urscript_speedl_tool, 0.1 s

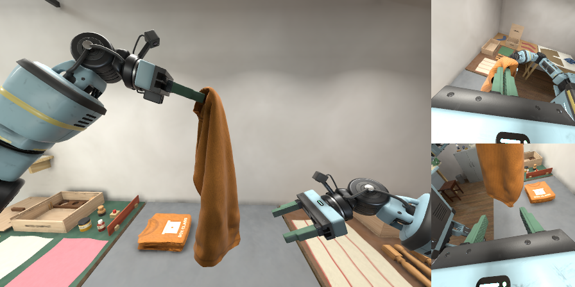R 178 301 320, -91 42 4, 3 -3 100, 70. L -39 -24 357, 93 34 15, 15 2 -99, 4. Base. Head 3 14. Camera 675, 0 24 97, 100 0 0

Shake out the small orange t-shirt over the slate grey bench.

speedl(in_tool([0.000, 0.000, 0.000, 0.00, 0.00, 0.00]), a=5) # right
rq_move(94) # right
speedl(in_tool([0.002, -0.018, 0.014, 0.69, -0.04, -0.24]), a=5) # left
rq_move(243) # left
set_base([0.000, 0.000, 0.00])
set_head([0.00, 0.00])
